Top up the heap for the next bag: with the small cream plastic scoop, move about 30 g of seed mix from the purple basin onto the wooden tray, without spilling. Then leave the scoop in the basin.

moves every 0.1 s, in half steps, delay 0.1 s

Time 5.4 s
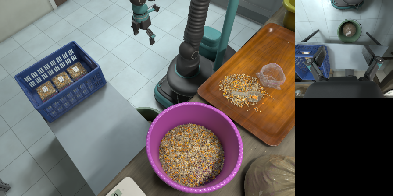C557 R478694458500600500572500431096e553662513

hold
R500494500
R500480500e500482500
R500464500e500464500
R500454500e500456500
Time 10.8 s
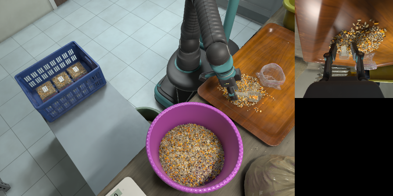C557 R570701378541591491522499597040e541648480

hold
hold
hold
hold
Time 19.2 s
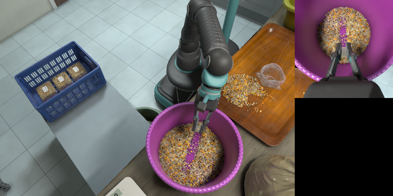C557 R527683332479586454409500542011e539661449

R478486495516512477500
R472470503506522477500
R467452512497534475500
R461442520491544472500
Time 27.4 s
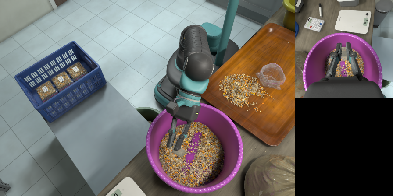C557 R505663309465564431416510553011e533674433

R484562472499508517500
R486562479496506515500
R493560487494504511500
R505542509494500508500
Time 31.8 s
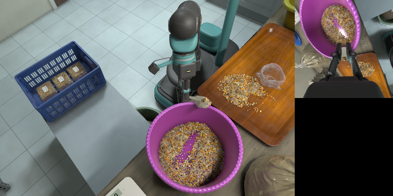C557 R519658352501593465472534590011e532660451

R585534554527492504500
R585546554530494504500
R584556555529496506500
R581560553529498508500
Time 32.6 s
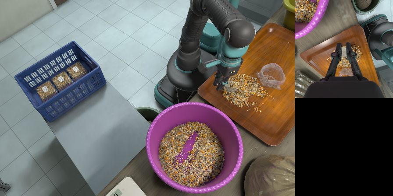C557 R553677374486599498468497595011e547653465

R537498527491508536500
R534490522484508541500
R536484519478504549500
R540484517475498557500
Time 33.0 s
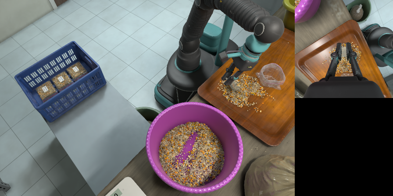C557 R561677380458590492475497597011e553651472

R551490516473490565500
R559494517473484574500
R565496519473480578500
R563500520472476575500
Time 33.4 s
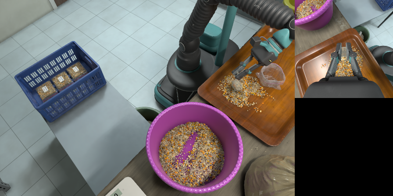C557 R572675383422555471467502594011e561651478

R555504521475476565500
R540506520480480550500
R527504517484484536500
R517500514487488526500
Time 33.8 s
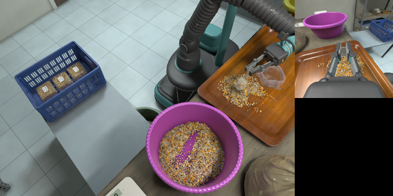C557 R583676388413511451451499587011e564651481

R511494509492492516500
R507488503496496512500
R503482497501502508500
R499478489505506504500
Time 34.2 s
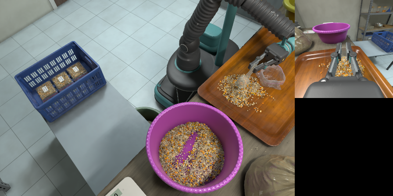C557 R586674389415498447447498585011e565651482

R485468477510512490500
R468460466517516475500
R447454454522516461500
R432452444523514449500
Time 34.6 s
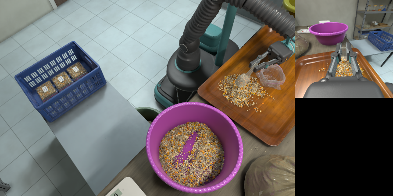C557 R581667383411513456455494589011e565652477

R416452435522508441500
R409456428520502437500
R404460422515492437500
R404464415508484442500
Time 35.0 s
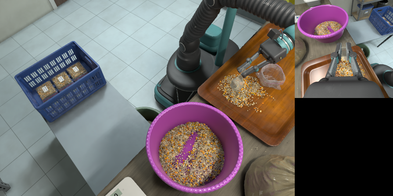C557 R563657369425557466458499591011e559654467

R410466408501476452500
R416472403494468459500
R425480403490464471500
R433488402487462481500
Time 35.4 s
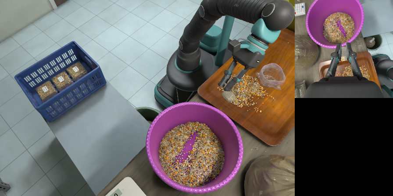C557 R544651349457578455443515581011e550660452

R441498401485462490500
R446508402484462495500
R453518405485464503500
R459524408484468510500
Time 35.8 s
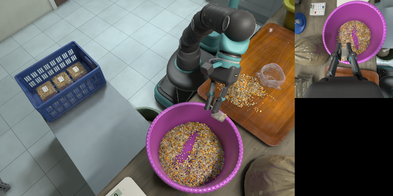C557 R532651329477575438425527560011e541667440

R467530414486470514500
R472532420486474517500
R479530431486478520500
R484528441489480520500
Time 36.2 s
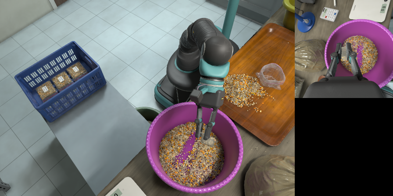C557 R524656312483566427412523541011e537672434

R491524454493484518500
R495520465496490515500
hold
R499504494
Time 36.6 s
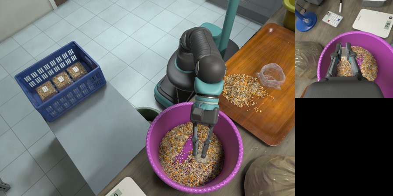C557 R522661303483560422406514531011e536676430

hold
R500502500500500500500
hold
hold
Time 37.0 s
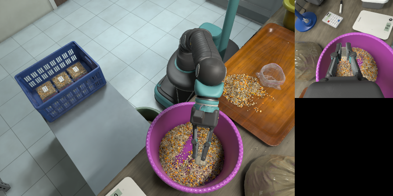C557 R522661302483560422406514531011e536675431

hold
hold
hold
R500516490501498508500
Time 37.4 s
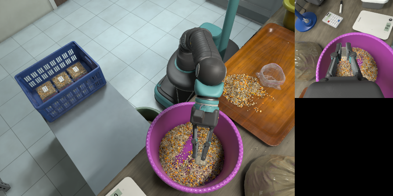C557 R522661303483560422406514531011e536675431

R500532477499498517500
R497552469497500516500
R491560470497504513500
R489564476497504510500
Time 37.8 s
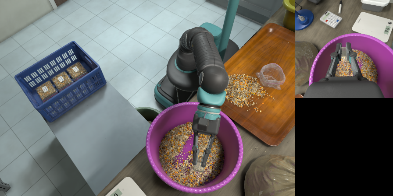C557 R522669298478558422405505531011e538674432

R494558488495504509500
R498542512495504506500
R506530533497504503500
R517514565500506500500
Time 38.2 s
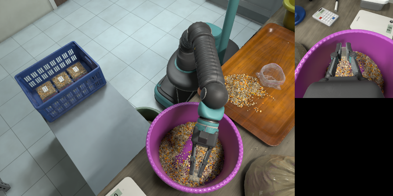C557 R521681297472554421406500534011e539668439

R525506590503506500500
R529500604506506499500
R531502605510508498500
R533500599511510496500
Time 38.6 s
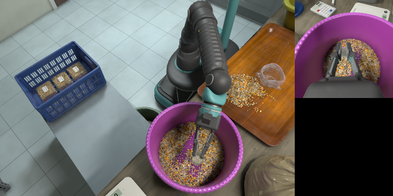C557 R526682316468555423407500537011e542655460

R529500591511512496500
R524500569511512496500
R517502545513512497500
R508504519515514494500
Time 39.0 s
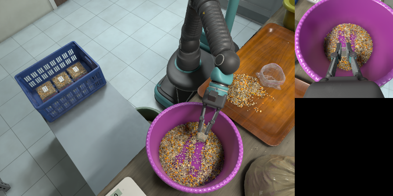C557 R532681333464561429411499545011e544651470

R497502503518516491500
R488504490524516486500
R484504485528514481500
R484508482532510477500
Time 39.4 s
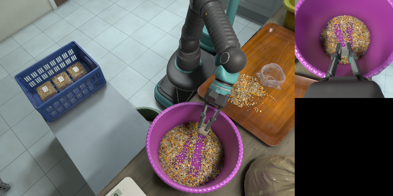C557 R531682333462573443416499554011e544656459

R483508483530508476500
R480506486527506473500
R479500491520506472500
R476486498510510472500
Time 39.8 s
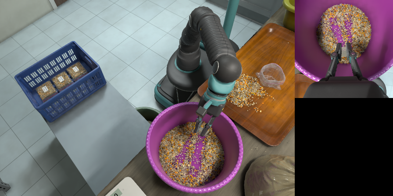C557 R528683330475589462419503559011e540667441

R473470504503518471500
R467452515494528472500
R465444521489536473500
R465432531486544470500
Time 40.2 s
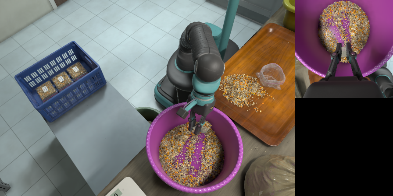C557 R521676332489593465432519571011e534671435

R468434533484546469500
R472440534486546470500
R478448534489542473500
R484466526493534477500
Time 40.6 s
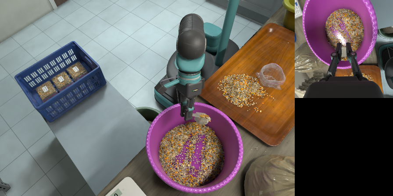C557 R515662339496590457465539585011e529667441

R489476520497524482500
R495490509500514490500
hold
R499500502500500500500
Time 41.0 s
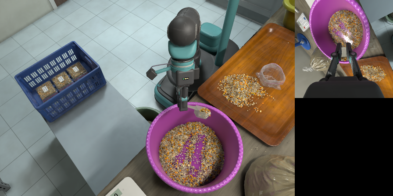C557 R513658342499590455483544588011e528667442

hold
hold
hold
hold
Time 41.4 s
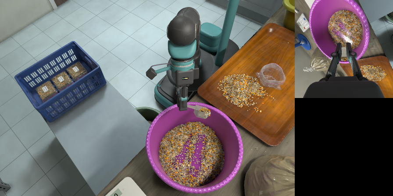C557 R513658342500590455483544588011e528666442

hold
R514498511503498500500
R531498525507494501500
R547496538512492502500
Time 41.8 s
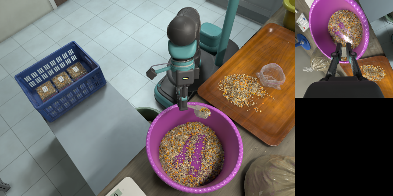C557 R515658344500590457482543589011e529664445

R556500543515488504500
R563508549519486505500
R570520554522486505500
R573534556526488503500
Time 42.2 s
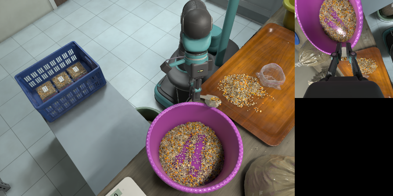C557 R527659353500595468473531591011e536660452

R574544558529490503500
R573554556531492507500
R571556555529494508500
R566552551523498513500
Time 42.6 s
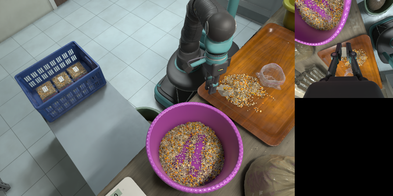C557 R543670365498599488465511593011e542656459

R559544548516500518500
R550526543508504525500
R541510536498506532500
R536496529487506538500
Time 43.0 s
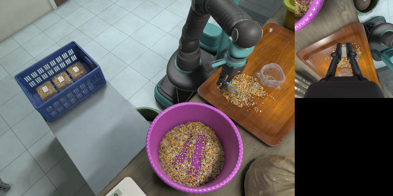C557 R555678375482598497467496594011e548653467

R534486525477506544500
R538484523471502551500
R542484524466496560500
R554488526463488571500
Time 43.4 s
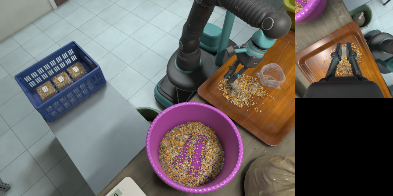C557 R563675380449584482469502595011e554650477

R564492529458480580500
R569498533454472581500
R562504538454466576500
R544508538455466559500
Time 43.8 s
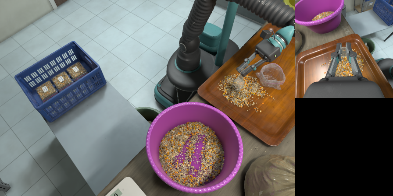C557 R577674387419533451451508587011e557648487

R525508536460470540500
R506504531468478518500
R497500523473484504500
R496494515480490502500
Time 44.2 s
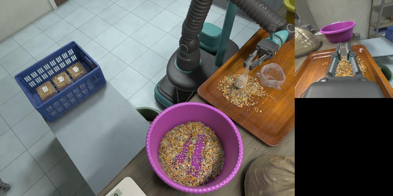C557 R582676394427497431432516571011e553647493

R502490507489496507500
R508486499498504512500
R509482489506512512500
R497468475516520500500
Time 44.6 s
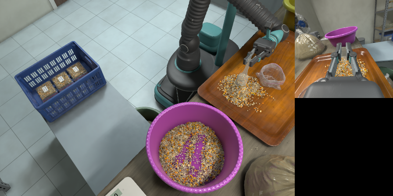C557 R583673395429489431430516569011e554647492

R479456460524526481500
R455448448530530460500
R437448438533530447500
R419452432532524438500
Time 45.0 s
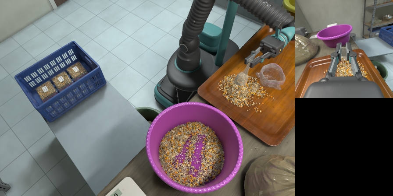C557 R576664386417516447449513585011e558649484

R411456425530516437500
R402460421525504438500
R399466412520494441500
R400468408511482452500
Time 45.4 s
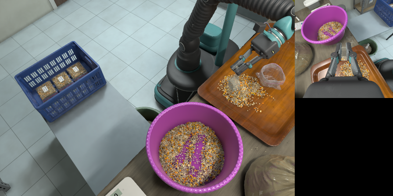C557 R557655369431562463463514592011e555652470

R408474404505474463500
R415478405499466473500
R421488400494462482500
R430496402489460491500
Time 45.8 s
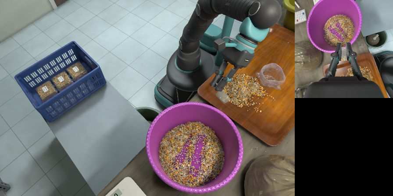C557 R537650349459579455450521584011e547659452

R436506401488460498500
R443514405488464506500
R448524406487466513500
R455526412486468517500
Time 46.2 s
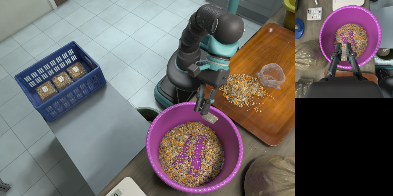C557 R524652328474575440429527565011e539667440

R460528419488472518500
R468528428491476521500
R475526439492480522500
R482520452492486519500
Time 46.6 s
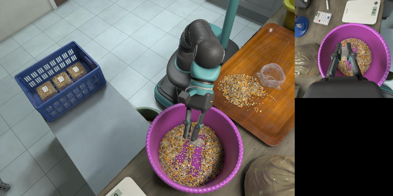C557 R516658312477567429414520547011e535674432

R488514467493490515500
R494508482497494507500
hold
hold
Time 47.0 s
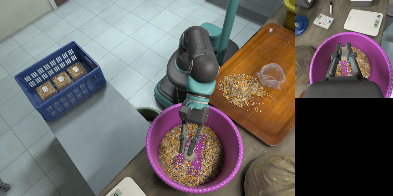C557 R513661306476562426410514541011e534675432

R502498501
hold
hold
R499516489501500508500
